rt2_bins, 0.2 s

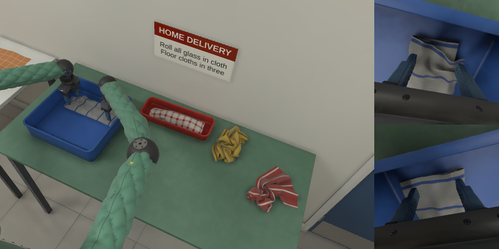R 905 278 898, 0 0 -100, -100 -7 0, 65. L 883 522 899, 0 0 -100, 100 7 0, 69. Camera 115 -472 2140, 58 24 -78, 47 -88 8

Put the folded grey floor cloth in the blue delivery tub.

0 129 128 119 128 128 128 117 128 127 120 128 127 128 108
